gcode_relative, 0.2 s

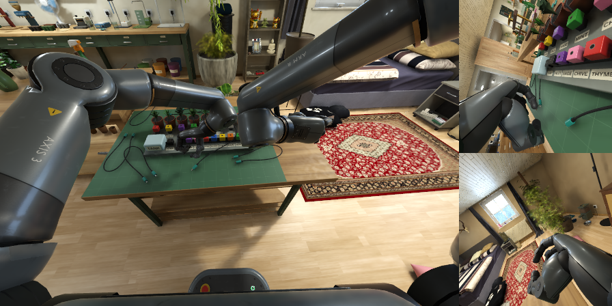R 502 -245 265, 83 -43 -35, -47 -88 -1, 5, tips 17 31 107, 25 62 109, 6 44 75, -13 40 66. L 526 152 84, -45 30 -84, -38 -92 -12, 10, tips 17 -28 108, 26 -64 109, 6 -44 75, -13 -40 66. Base. Head -1 47. Camera 130 -2 527, 68 -2 -74, -3 -100 0

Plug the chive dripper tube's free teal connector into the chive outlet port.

T1 G91 G1 X0.0 Y0.0 Z0.0 A0.0 B0.0 C0.0 S5.4
T2 G91 G1 X-0.2 Y-6.6 Z-6.4 A1.7 B0.1 C-3.2 S10.0
